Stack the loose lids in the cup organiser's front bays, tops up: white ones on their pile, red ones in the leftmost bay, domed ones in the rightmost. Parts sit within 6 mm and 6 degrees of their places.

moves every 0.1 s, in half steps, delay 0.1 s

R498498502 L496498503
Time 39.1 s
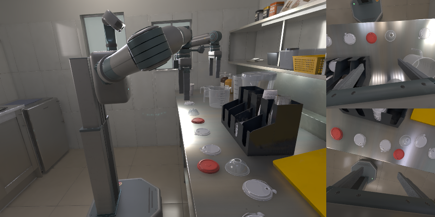C518 R523554453500600500507500400128e492500375 L590549571500600500493500600128e522492622

B502498495
R496498503 B508492482
B515484465
B522477451
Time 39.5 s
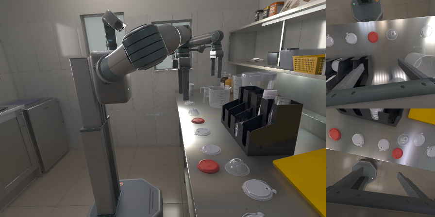C518 R522553446500600499502499400128e487499368 L595549560500600499498501600128e530492612

B526473441
B527470436
B526471437
R491494504 B524474443
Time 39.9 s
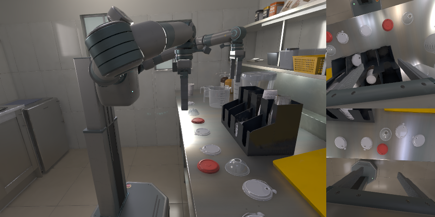C518 R519554412499600500483500401128e469500345 L612549510499600500517500599128e557492577

B519480454
B513487469
B505494486
hold
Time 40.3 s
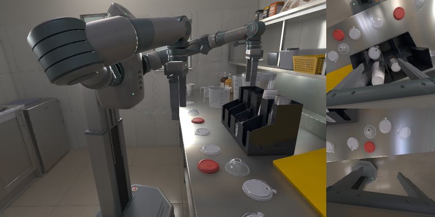C518 R513554396500600501473501404128e458499334 L615549484500600501527499596128e568492556

hold
hold
L499500494
hold
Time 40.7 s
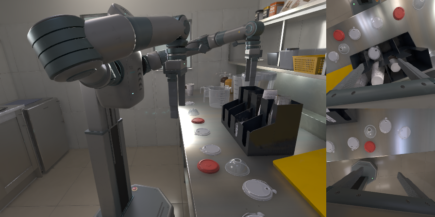C518 R513554397500600500473500404128e457500334 L615549486500600500527500596128e568492556

hold
hold
hold
L493502514500496500478
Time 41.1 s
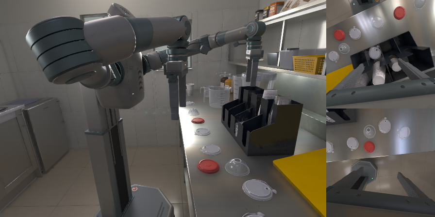C518 R513554397500600500473500404128e457500334 L615549485500600500527500596128e568492556

R498498502 L485510524500492500500
L473524547500484500500
L461536569498476500500
L450546594498464500500
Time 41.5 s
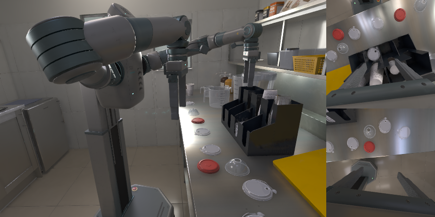C518 R513554396500600500473500404128e457500334 L612552491500600500519500598106e568493564

L443554610496456501500
L437558617496448501500
L435560618496444501500
L435560618496440501500e459526627
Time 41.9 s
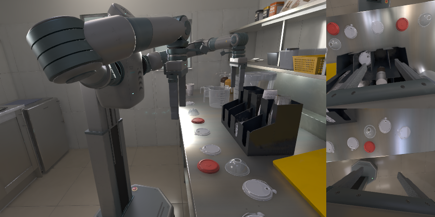C518 R513554397500600500473500404128e457500334 L602562509501600498492502600106e564498586

L435560618498438500500
L435560618498438502500
L435560620498438500500
L435560620496438501500
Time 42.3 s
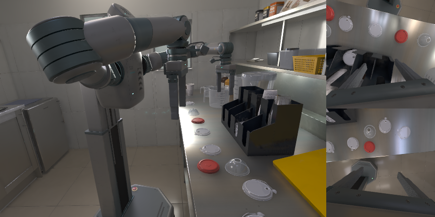C518 R513554397500600500473500404128e457500334 L592572528502600497458503591106e555502607

L435562620498440500500
L435562618498440500500
L435560618498440498500
L435560618498438498500
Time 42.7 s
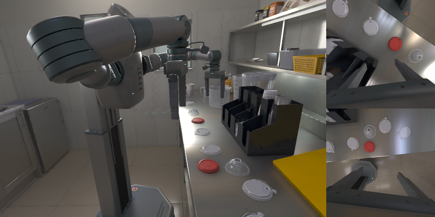C518 R513554397500600500473500404128e458500334 L582582547504600497430505571106e542510626

L435560618498438498500
L435560618500438498500
L435560620500440498500
L435560618500440498500
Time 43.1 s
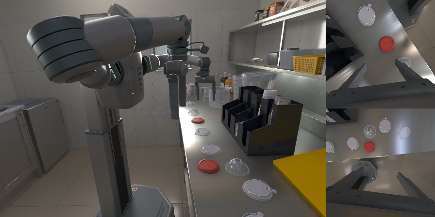C518 R513554397500600500473500404128e458500334 L571592567506600497410507542106e524517641

L437560617500444498500
L439556611500450500500
L444552602500458500500
L452544586500468500500
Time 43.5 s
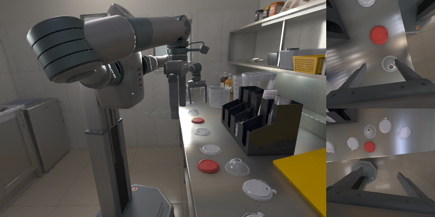C518 R513554397500600500473500404128e458500334 L561602585507600498401508514106e504521652

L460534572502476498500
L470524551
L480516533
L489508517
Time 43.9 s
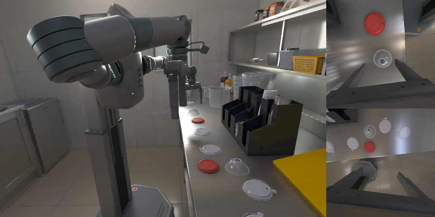C518 R513554397500600500473500404128e458500334 L556607595508600500400508503106e493522655

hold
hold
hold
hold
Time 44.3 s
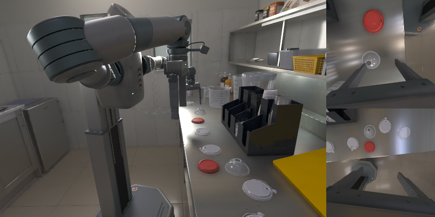C518 R513554397500600500473500404128e458500334 L556608596508600500400508503106e492522656

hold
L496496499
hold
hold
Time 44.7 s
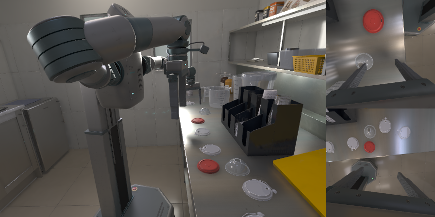C518 R513554397500600500473500404128e458500334 L555608596508600500400508503106e492522656

hold
L508498500
L523498501
L545500501
L564500503
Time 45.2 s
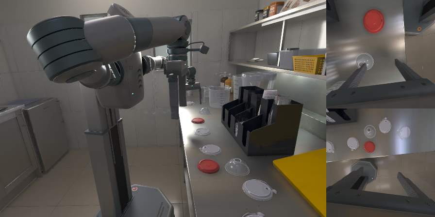C518 R513554397500600500473500404128e458500334 L558608596508600500400508503106e494522655

L578502502
L582502503
L580504502
L572512501e561494477
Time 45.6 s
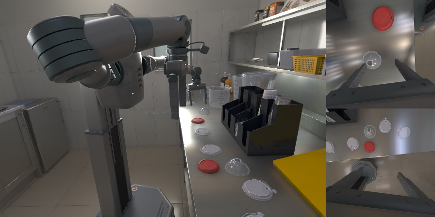C518 R513554397500600500473500404128e458500334 L570608597508600500400508503106e504522652

L549532502e551498479
L529550502e539500484
L513562501
L502562500
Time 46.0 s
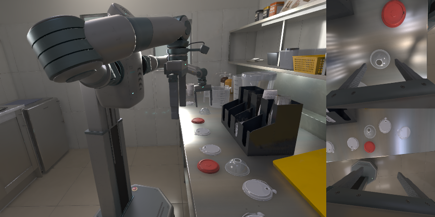C518 R513554397500600500473500404128e458500334 L578614597508600500400508503106e511522649

L498554500
L498542500500500500500
L498530498
L498520498
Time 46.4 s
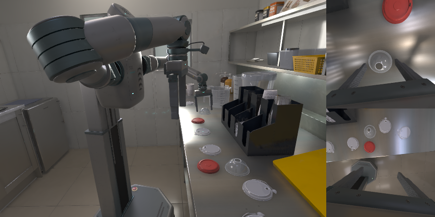C518 R513554397500600500473500404128e458500334 L579623597508600500400508503106e513523647

hold
hold
hold
hold
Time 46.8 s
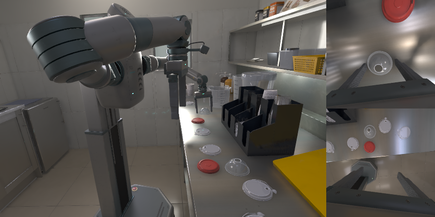C518 R513554397500600500473500404128e458500334 L579625597508600500400508503106e514523647

L498498500500500500473
hold
hold
hold
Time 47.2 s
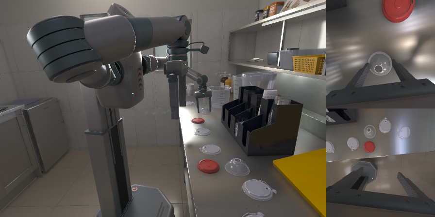C518 R513554397500600500473500404128e458500334 L579625597509600500400509503083e513523647

hold
hold
L498494500
L498482498
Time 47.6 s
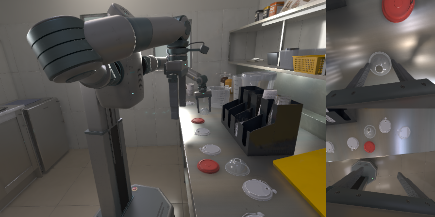C518 R513554397500600500473500404128e458500334 L579625597508600500400508503080e513523647

L499458494
L496432482
L491420457
L488426421
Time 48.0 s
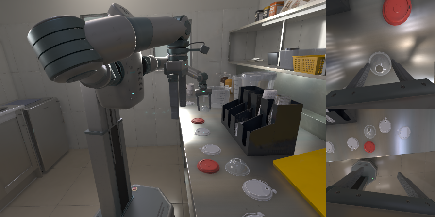C518 R513554397500600500473500404128e458500334 L579616595508600500400508503080e512522648

L485440391e557484470
L483452369500500498500e577482455
L481460359e586482443
L480464355e594482433
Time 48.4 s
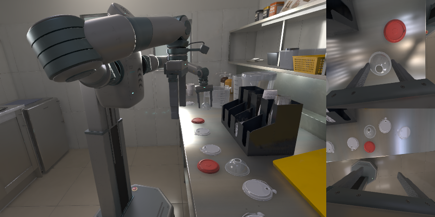C518 R513554397500600500473500404128e458499334 L577608575509600500400509503080e523519642

L480464353e601482424
L480464353500500498500e604480411
L481464353e605478398
L485464352
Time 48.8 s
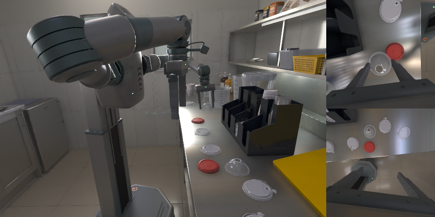C518 R513554397500600500473500404128e458500334 L574602551510600500401510503080e539516629

L490464353
L492464353500500498500
L494466354e585474370
L498464353
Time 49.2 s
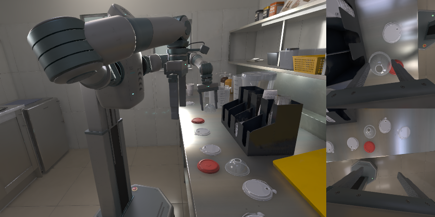C518 R513554397500600500473500404128e458500334 L573597527510599501401510503080e555513609

L502464354498500498500
L504464352
L508464353498500498500
L512466352e541478355
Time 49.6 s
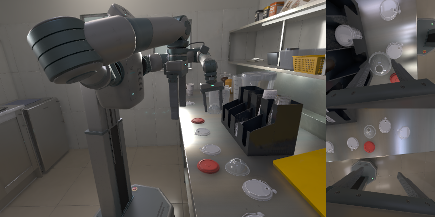C518 R513554397500600500473500404128e458500334 L574591503511599500401511503080e566509586

L514464354499500496500
L517464356
L519464355
L519466355
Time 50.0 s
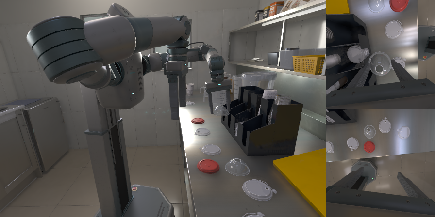C518 R513554397500600500473500404128e458500334 L578585478512599501401512503080e570505562

L525466358
L537468364
L557472382497500496500
L581480408
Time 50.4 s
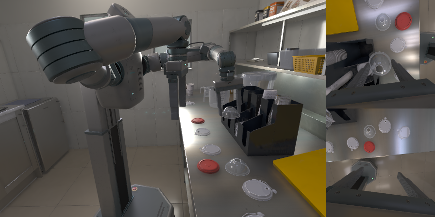C518 R513554396500600500473500404128e458500334 L584580455512599501401512503080e570504540

L592488440
L590494469
L576498490
L555498501
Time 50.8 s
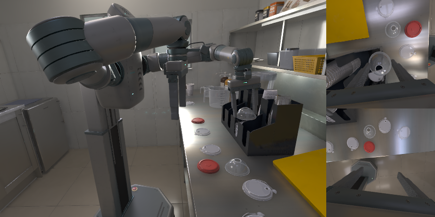C518 R513554397500600500473500404128e458500334 L598579447512599500401512503080e569506530

L533498503
L515498503
hold
hold
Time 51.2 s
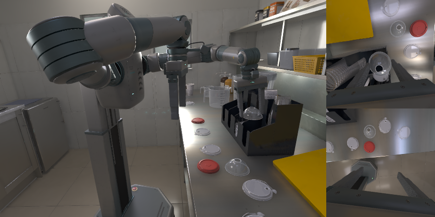C518 R513554397500600500473500404128e458500334 L602579447513599500401513503080e569507529

hold
hold
hold
L499498506
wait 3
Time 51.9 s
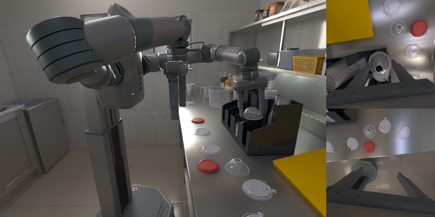C518 R513554397500600500473500404128e458500334 L602579448513599500401513503080e569507530

hold
L505508503
L511516502
L516526501
L520532500
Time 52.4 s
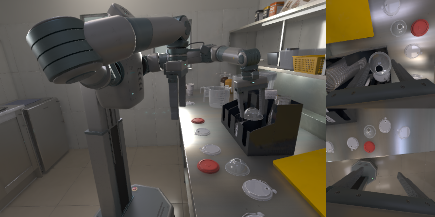C518 R513554397500600500473500404128e458500334 L603581448513599500401513503080e569508529

L520542500
L516554501
L513572501
L509586502
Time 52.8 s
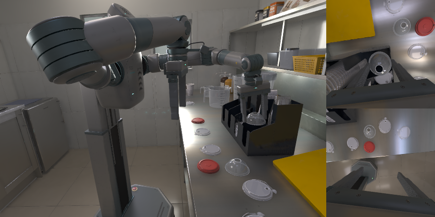C518 R513554397500600500473500404128e458500334 L607589447513599500401513503080e569514527

L505592503
L503592504
L501584504
L501574504
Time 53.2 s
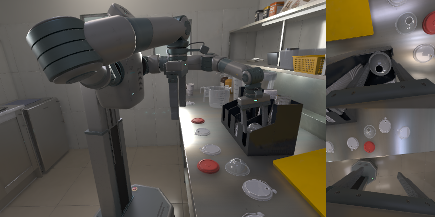C518 R513554397500600500473500404128e458500334 L608604447513599500401513503080e569523526

L498562502e495536485
L498548500
L498534502
L498520502
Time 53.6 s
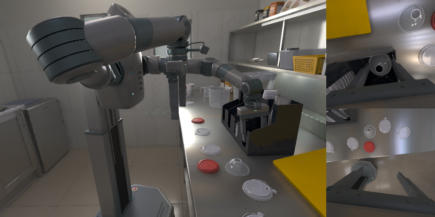C518 R513554397500600500473500404128e458500334 L608614447513599500401513503080e568528525

L498510502
L498504502500500500512
hold
hold
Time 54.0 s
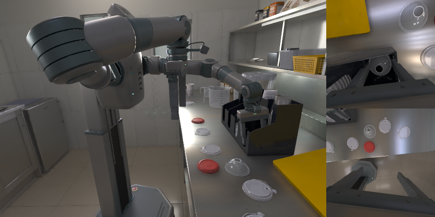C518 R513554397500600500473500404128e458500334 L608616447513599500401513503092e568529524

hold
hold
hold
L498484502
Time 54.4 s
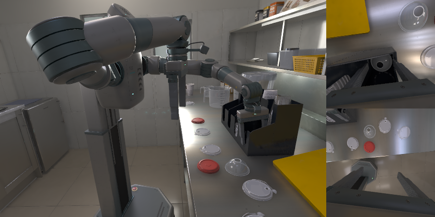C518 R513554397500600500473500404128e458500334 L608616447513599500401513503092e568529524

L495470503
L480448504
L460438504
L431446504
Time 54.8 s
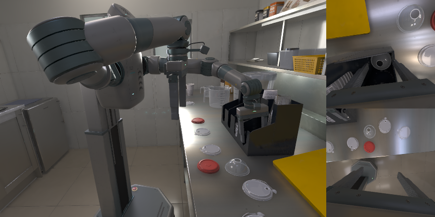C518 R513554397500600500473500404128e458500334 L606610447513599500401513503092e569524526

L405464506
L389482507
L381490507500500500516
L376494505
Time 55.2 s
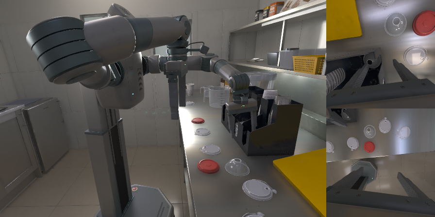C518 R513554397500600500473500404128e458500334 L590606447514599500401514503108e570520531

L378496501500500502500
L380500482
L383506457501500504500
L387514428
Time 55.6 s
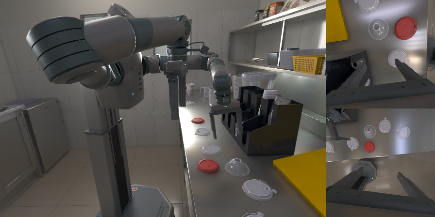C518 R513554397500600500473500404128e458500334 L570606445514599500401514503108e569519528

L393518406501500506500e467518390
L399520397499500506500
L407520399499500506500
L420516410499500506500
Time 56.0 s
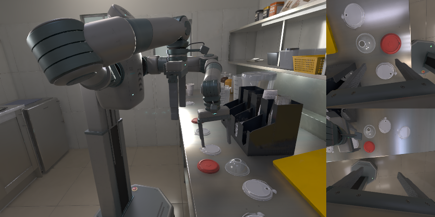C518 R513554396500600500473500404128e458500334 L554609428511599500401511503108e563522510

L432514428
L451510449
L467506468498500502500
L482502483
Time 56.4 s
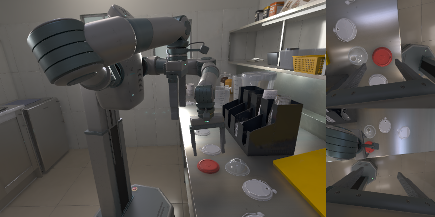C518 R513554397500600500473500404128e458500334 L545611418508600500400508503108e558525499

hold
hold
hold
L498510502
L498524502
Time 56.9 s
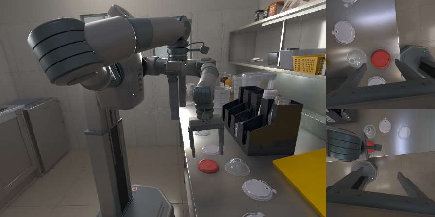C518 R513554397500600500473500404128e458500334 L544612417508600500400508502108e557526498

L498544502
L498554502
L498554502
L498548502
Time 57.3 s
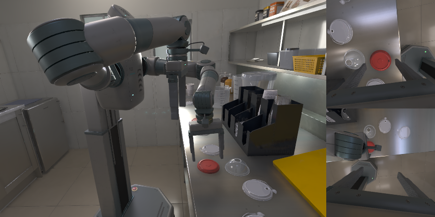C518 R513554397500600500473500404128e458500334 L544619417508600500400508502108e557531497

L498536502
L498522502
L498512502
hold
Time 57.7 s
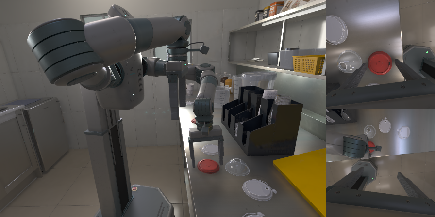C518 R513554397500600500473500404128e458500334 L544625417508600500400508502108e556534497

hold
hold
L500498502500500498479
hold
hold
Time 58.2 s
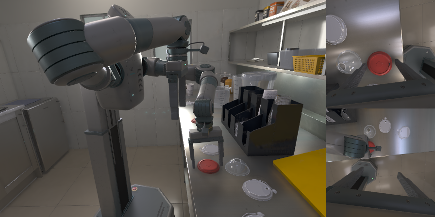C518 R513554397500600500473500404128e458500334 L544625417508600500400508503108e556534497

hold
L498498502500500500500
L498498502
hold
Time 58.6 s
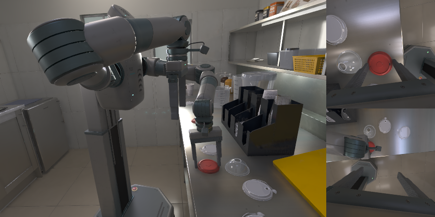C518 R513554397500600500473500404128e458500334 L544625417508600500400508503089e556534497

hold
L499492504
L501480506
L507456513
L515428523
